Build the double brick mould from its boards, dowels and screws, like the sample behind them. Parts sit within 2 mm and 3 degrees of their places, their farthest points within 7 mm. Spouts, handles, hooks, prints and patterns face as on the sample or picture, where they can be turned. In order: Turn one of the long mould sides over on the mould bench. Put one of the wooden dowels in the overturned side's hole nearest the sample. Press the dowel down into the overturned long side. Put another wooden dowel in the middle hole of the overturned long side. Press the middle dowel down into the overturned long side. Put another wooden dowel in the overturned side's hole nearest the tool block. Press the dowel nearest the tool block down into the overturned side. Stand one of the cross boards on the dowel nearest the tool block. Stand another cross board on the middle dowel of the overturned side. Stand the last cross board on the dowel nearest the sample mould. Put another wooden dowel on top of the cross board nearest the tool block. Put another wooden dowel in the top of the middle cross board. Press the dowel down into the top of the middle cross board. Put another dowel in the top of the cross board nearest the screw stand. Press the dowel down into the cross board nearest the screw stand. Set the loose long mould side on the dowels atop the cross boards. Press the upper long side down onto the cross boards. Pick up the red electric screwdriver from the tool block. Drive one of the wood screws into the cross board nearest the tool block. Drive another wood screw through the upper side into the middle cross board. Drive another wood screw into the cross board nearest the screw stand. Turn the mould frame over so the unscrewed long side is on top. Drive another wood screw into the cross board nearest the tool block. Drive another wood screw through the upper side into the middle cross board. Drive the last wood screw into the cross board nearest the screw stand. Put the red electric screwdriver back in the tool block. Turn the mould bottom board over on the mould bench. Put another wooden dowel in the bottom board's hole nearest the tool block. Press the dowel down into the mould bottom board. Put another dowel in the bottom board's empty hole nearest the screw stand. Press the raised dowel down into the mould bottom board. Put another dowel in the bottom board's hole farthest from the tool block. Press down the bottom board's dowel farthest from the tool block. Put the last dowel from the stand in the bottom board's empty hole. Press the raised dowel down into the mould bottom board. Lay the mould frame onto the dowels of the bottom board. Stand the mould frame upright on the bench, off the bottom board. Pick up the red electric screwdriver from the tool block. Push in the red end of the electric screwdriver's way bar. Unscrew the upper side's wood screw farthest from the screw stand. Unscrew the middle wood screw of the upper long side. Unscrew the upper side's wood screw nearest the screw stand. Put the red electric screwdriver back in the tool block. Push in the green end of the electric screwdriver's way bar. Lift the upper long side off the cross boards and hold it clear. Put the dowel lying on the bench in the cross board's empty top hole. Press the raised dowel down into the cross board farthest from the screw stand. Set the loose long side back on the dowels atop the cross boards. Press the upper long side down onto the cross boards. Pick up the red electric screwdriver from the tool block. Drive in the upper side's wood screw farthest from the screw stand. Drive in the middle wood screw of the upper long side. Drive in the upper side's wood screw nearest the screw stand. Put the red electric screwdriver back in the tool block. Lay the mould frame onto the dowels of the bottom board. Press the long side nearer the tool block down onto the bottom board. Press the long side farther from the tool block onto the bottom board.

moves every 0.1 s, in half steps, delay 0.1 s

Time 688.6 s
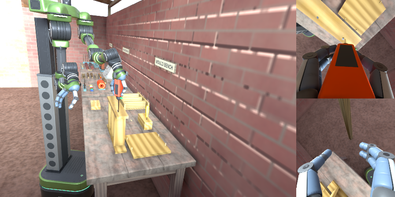C519 R394598484483580442410511543070t500456646i512542647m488543647e349599587 L459589527502600498581497441036t500526644i512473645m488473646e403544613

hold
hold
hold
hold
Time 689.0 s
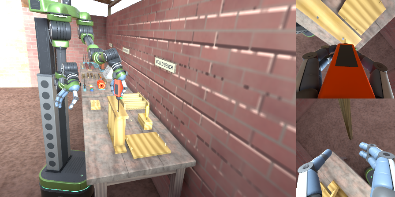C519 R394598484483580442410511543070t500456646i512542647m488543647e349599587 L459589527502600498581497441036t500526644i512473645m488473646e403544613

hold
hold
hold
L496524506
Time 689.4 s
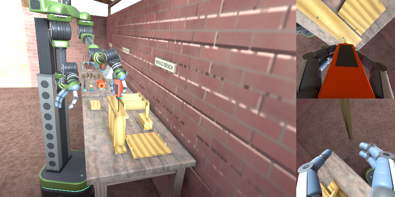C519 R394598484483580442410511543070t500456646i512542647m488543647e349599587 L459589527502600498581497441036t500526644i512473645m488473646e403544613

hold
hold
hold
hold
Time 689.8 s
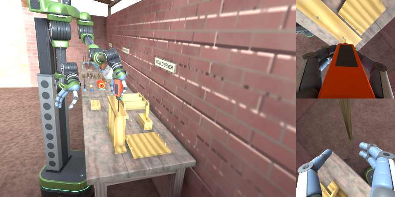C519 R394598484483580442410511543070t500456646i512542647m488543647e349599587 L459589527502600498581497441036t500526644i512473645m488473646e403543613

hold
L494522508
hold
hold
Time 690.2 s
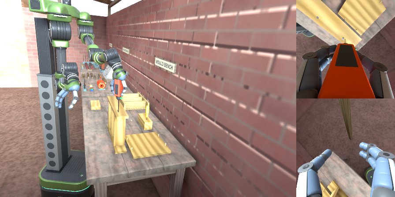C519 R394598484483580442410511543070t500456646i512542647m488543647e349599587 L459589527502600498581497441036t500526644i512473645m488473646e403544613

L496524506
hold
hold
hold
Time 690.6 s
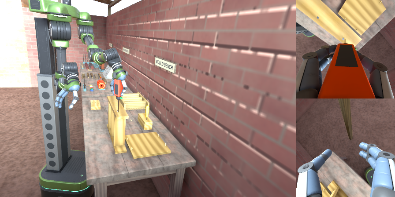C519 R394598484483580442410511543070t500456646i512542647m488543647e349599587 L459589527502600498581497441036t500526644i512473645m488473646e402544613

hold
hold
hold
hold
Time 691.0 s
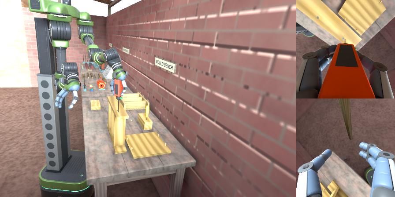C519 R394598484483580442410511543070t500456646i512542647m488543647e349599587 L459589527502600498581497441036t500526644i512473645m488473646e402544613

hold
L496516506
L496510506
L496504506
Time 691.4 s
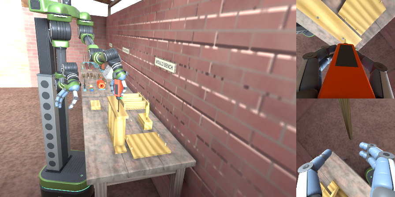C519 R394598484483580442410511543070t500456646i512542647m488543647e349599587 L459589527502600499581498441036t500526644i512473645m488473646e402544613

L496498506
L496496506
hold
hold
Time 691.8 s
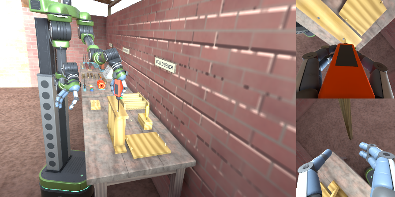C519 R394599483482580442410511543070t500456646i512542647m488543647e349599587 L459589527501600499581499441036t500526644i512473645m488473646e402544614

hold
L496490504
L496480502
L496470502
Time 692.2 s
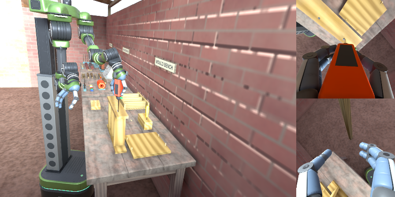C519 R394598484482580442410511543070t500456646i512542647m488543647e349599587 L459589528501600499581499441036t500526644i512473645m488473646e402545614

L496464504
L494468508500498502500
L491474515
L491484515500498502500
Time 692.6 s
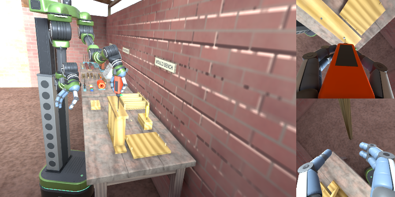C519 R394598483482580442410511543070t500456646i512542647m488543647e349599587 L459584528501600499581499442036t500526644i512473645m488473646e402544613

L493490510
hold
hold
hold
L500500500
